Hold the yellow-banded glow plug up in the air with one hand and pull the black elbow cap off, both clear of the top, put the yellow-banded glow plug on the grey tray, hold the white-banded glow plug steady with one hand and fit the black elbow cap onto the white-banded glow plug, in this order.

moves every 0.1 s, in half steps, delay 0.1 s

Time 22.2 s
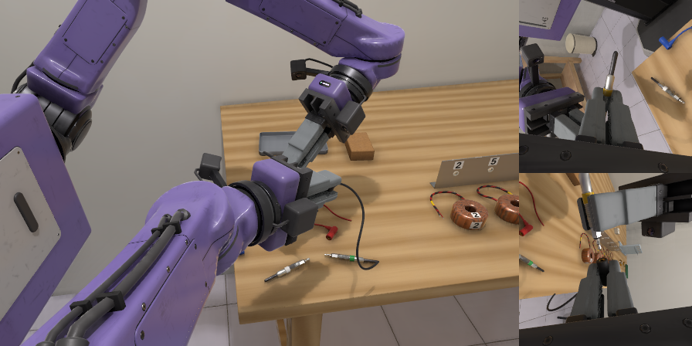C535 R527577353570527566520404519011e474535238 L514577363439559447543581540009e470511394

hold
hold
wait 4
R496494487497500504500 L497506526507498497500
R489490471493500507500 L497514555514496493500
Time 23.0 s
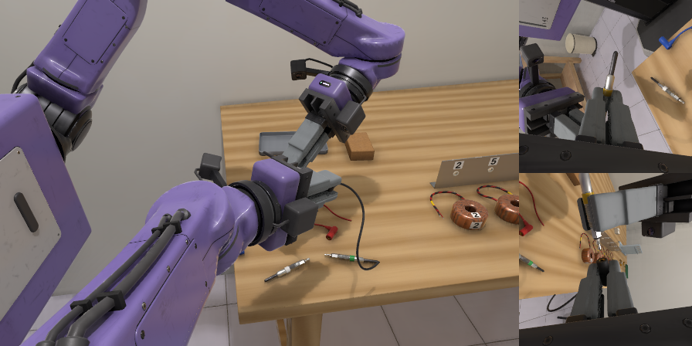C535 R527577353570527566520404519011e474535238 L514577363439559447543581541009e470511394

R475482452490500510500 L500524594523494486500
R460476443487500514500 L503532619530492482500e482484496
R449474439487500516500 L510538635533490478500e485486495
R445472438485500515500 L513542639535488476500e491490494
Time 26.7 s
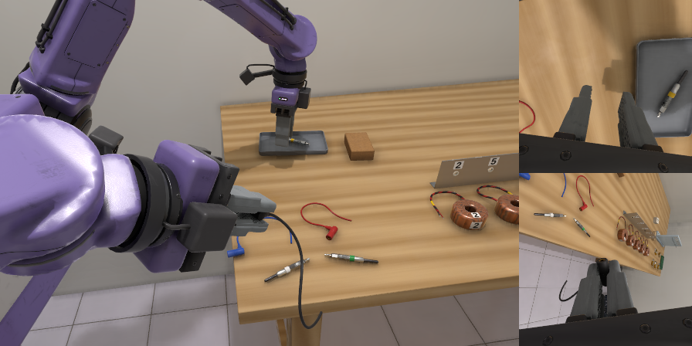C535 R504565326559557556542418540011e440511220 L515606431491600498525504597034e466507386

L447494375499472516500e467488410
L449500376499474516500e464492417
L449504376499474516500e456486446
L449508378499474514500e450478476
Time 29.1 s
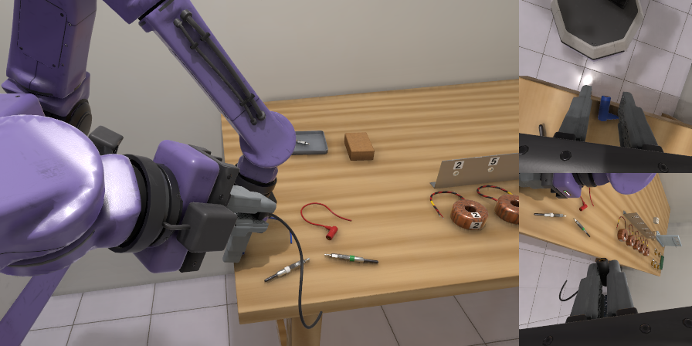C535 R504565326559557556542418539011e440511220 L488621365466594491475500597034e457502369

L500508500
hold
hold
L500500500500500500488
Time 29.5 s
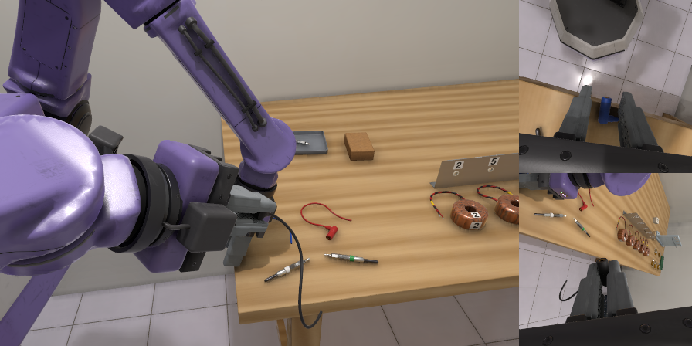C535 R504565326559557556542418539011e440511220 L488623365466594492476500597034e458503369

hold
L500500500
hold
L500500500500500500478
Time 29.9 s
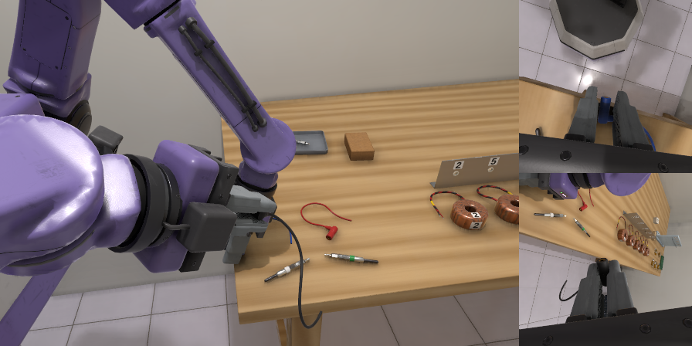C535 R504565326559557556542418539011e440511220 L488623365466594492476500597022e458503369

hold
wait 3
L505496503500494498500
L513492505500486498500
L525490509500478498500
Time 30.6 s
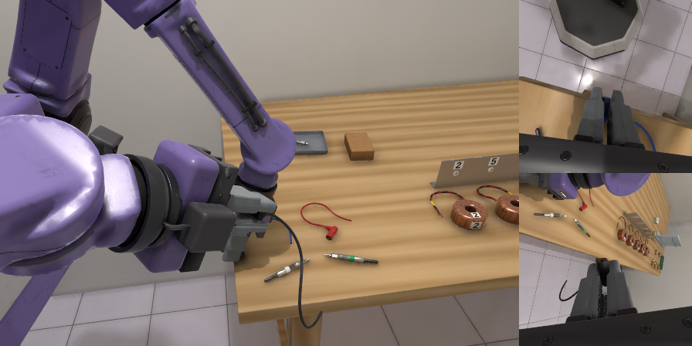C535 R504565326559557556542418539011e440511220 L488623365467594492475500597011e458503369

L534492513500472500500
L540496514500468500500
L542500516500466500500
L540502514500466500500
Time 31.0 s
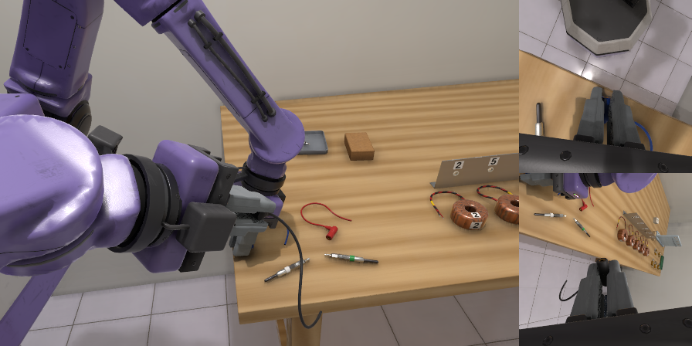C535 R504565326560557556542418539011e440511220 L493622367469594487461500592011e460503371

L536504513500466500500
L527508509500470500500
L519508506500476500500
L510506502
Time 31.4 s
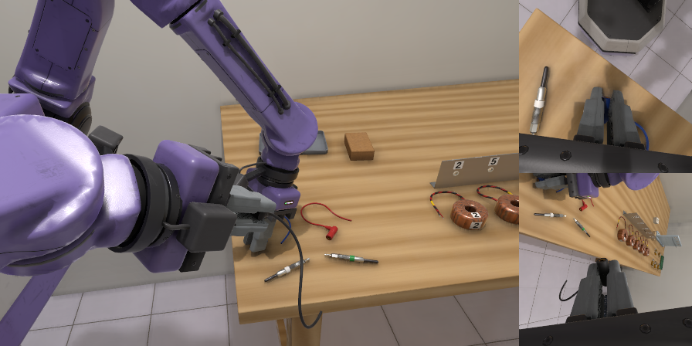C535 R504565326560557556542418539011e440511220 L499622369472594481443500583011e463505373

hold
hold
hold
L500500500500500500513
hold
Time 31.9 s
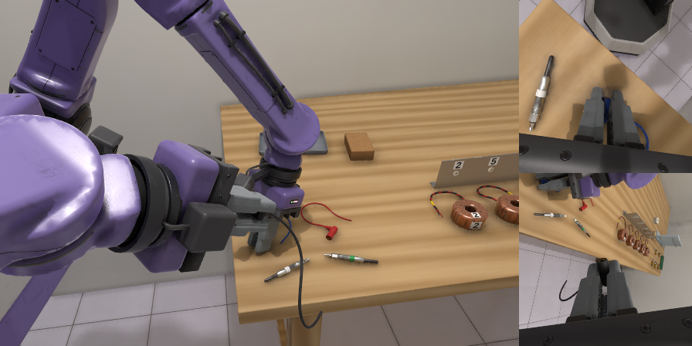C535 R504565326560557556542418539011e440511220 L501623369473594479439500579011e464506374

hold
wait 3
L500494500
L500482498
L505466493503500496510
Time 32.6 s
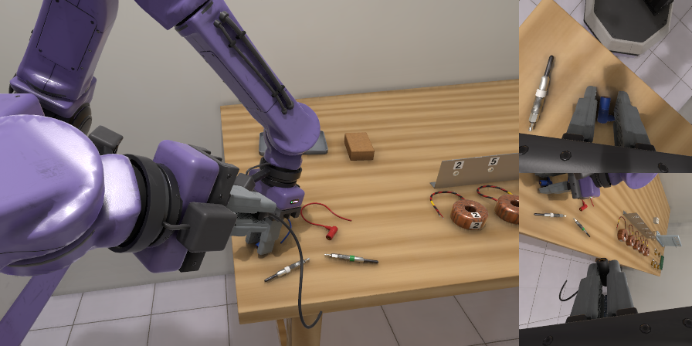C535 R504565326559557556542418539011e440511220 L501623369473594479439500579024e464506374

L512454482506504489500
L520454469510508482500
L529460457515512476500e451482460
L537474450518512473500e459488461
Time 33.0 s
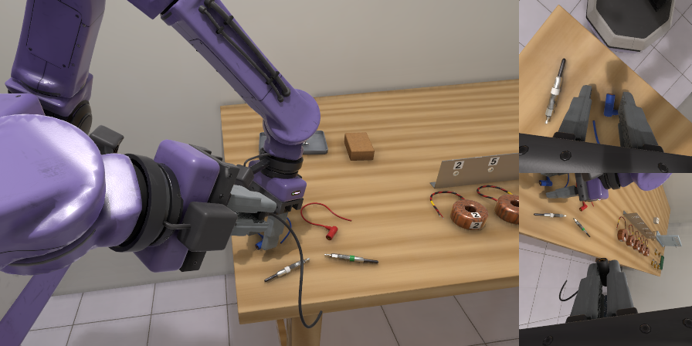C535 R504565326559557556542418540011e440511220 L502617368476595481439500580034e458502371

L542484445520514471500e467494463
L538496451520514473500e478498467
L531504459517512477500e487502473
L520508473512508482500e495502485
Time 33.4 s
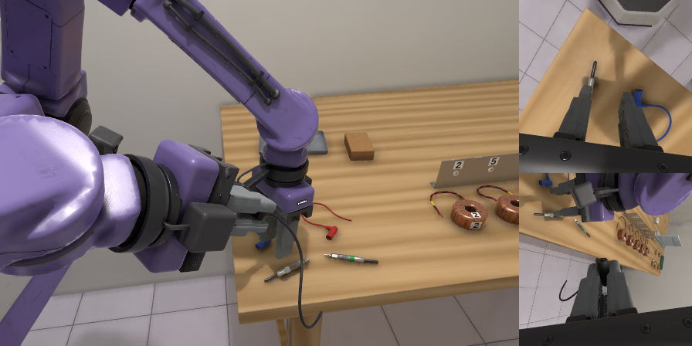C535 R504565326560557556542418540011e440511220 L508613359490599493446501584034e452501364

hold
L505504497
hold
hold
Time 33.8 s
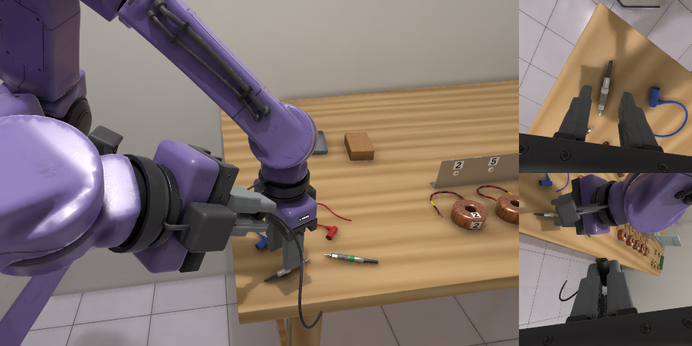C535 R504565325560557556542418539011e440511220 L512614355500600500450500587034e451501362

hold
L504508503
L509518506e520508510
L515532509e535512519
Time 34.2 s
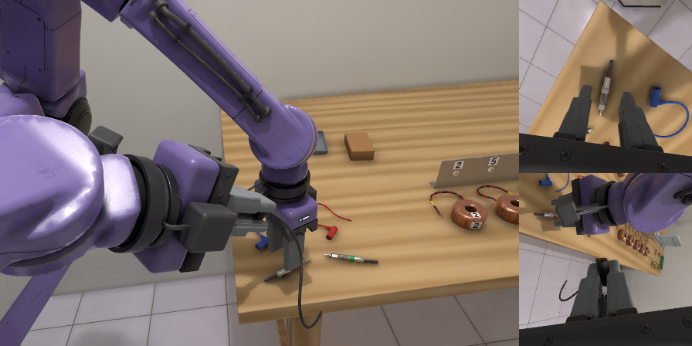C535 R504565325560557556542418539011e440511220 L512615355500600500450500586034e452501362

L518540510e544516525
L515542507e542516523
L509536504e533516517
L504526503
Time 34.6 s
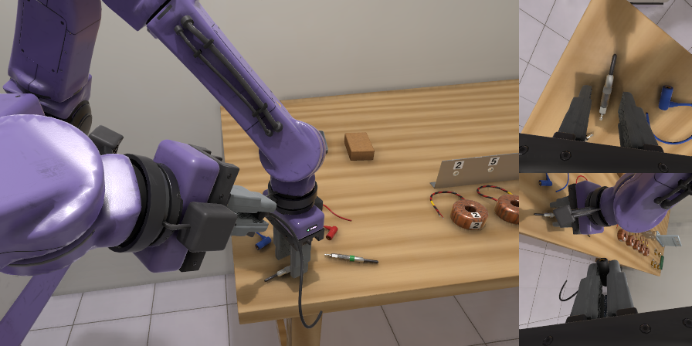C535 R504565326560557556542418539011e440511220 L515621356500600500450500587034e458504366

L502518500
hold
L502504500
hold
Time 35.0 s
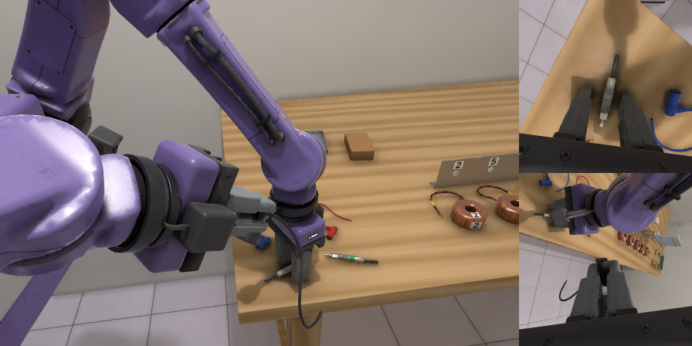C535 R504565326560557556542418540011e440511220 L515624356500600500450500586034e461506367

hold
L500500500500502500466
hold
hold
hold
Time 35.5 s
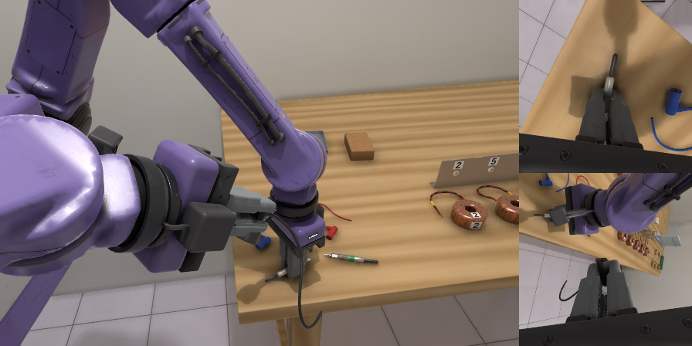C535 R504565326560557556542418539011e440511220 L515624357500600500450500587009e462506367

L500496500
L500486500
L498470500498504502500
L498456500495512503500
L496442499492524509500
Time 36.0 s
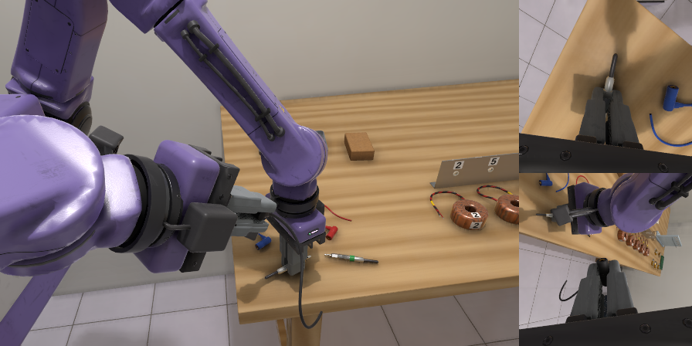C535 R504565326559557556542418539011e440511220 L515621356500600499452500588009e460505367

L498434502490534510500
L498428502485540511500
L498426502484542511500
L498426502481542513500
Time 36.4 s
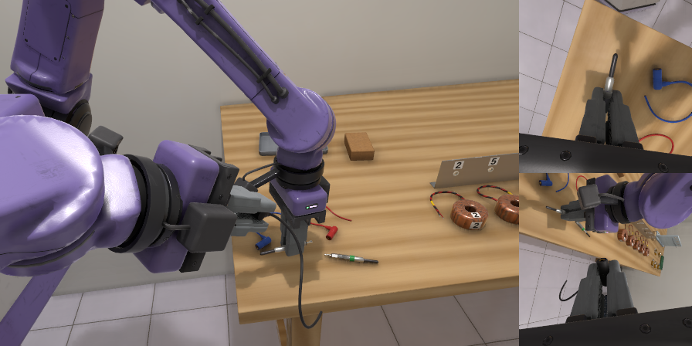C535 R504565326559557556542418539011e440511220 L515610357494600493469504595009e457501376

L497424504482544511500
L497426505480544510500
L499424506480542508500
L497428505480542508500
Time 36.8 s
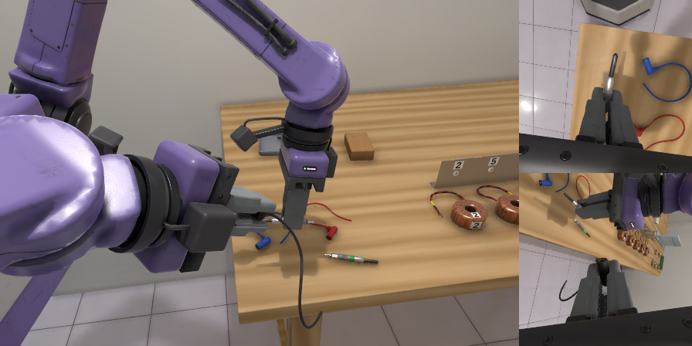C535 R504565326559557556542418539011e440511220 L514597357485598485494514599009e455500388

L499432506478542508500
L498440508476542507500
L498446510475540505500
R507504505 L498454510475540505500
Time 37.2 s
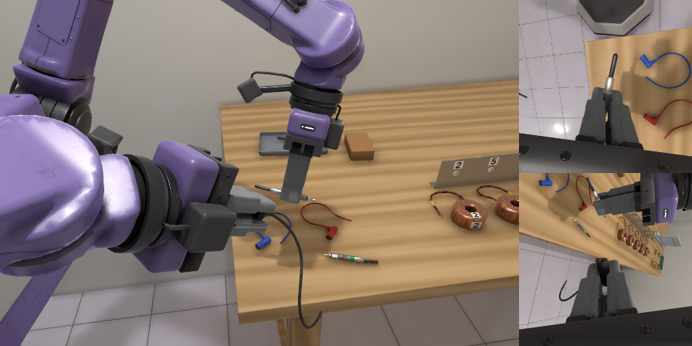C535 R504565325560557556542418539011e440511220 L514586358476594477518528594009e455501398

R519508516 L498462510475540503500
R538516532 L498468510475540503500
R556524546 L500476512473540503500
R566530558 L499484514471538502500
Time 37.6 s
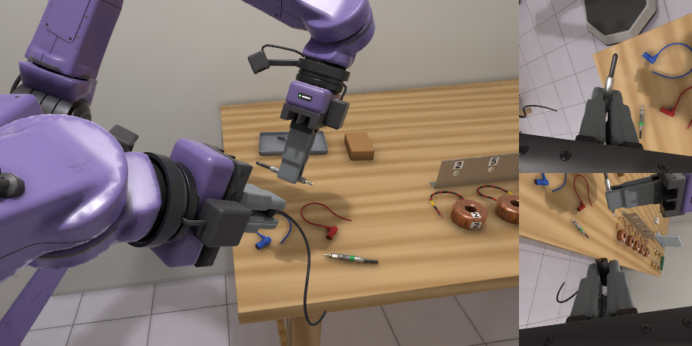C535 R508567329559557556542418540011e443511223 L514579360468590470539541582009e457504406

R567534564 L499490514469538500500
R566532568 L497496514472534498500
R562532569 L498496510476530499500
R556528568 L499498506482520498500
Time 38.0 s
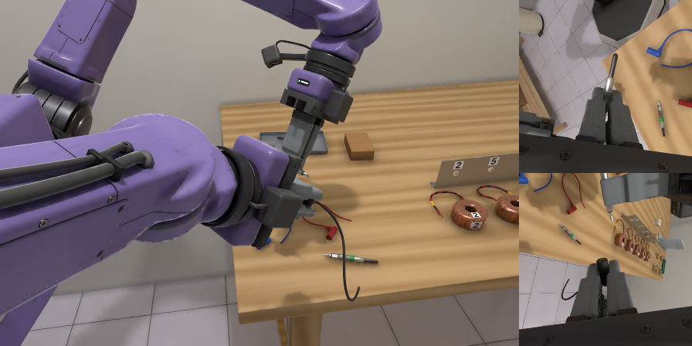C535 R518572338559558556542418540011e454511235 L514577362462585463553553566009e459509413

R542526566
R525518558 L500500502496504499500
R507512546
R498506532 L498498500
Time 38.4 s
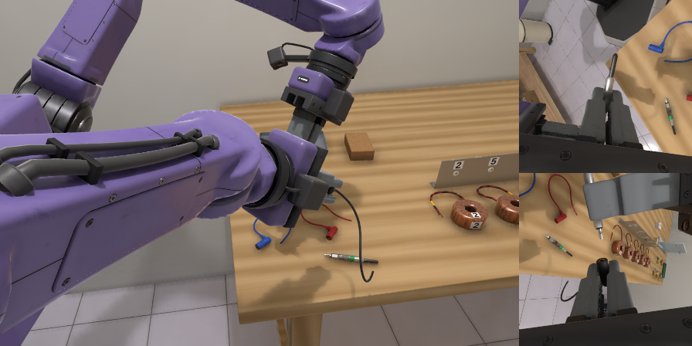C535 R527577351559558556542418540011e463514247 L514577363458582460559558556009e461512416

hold
hold
hold
hold
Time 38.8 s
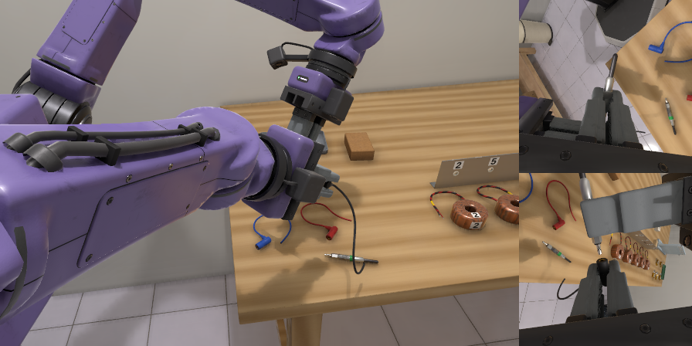C535 R526577354560557556542418539011e464515250 L513577363458582460559557556009e461512416

hold
hold
hold
hold
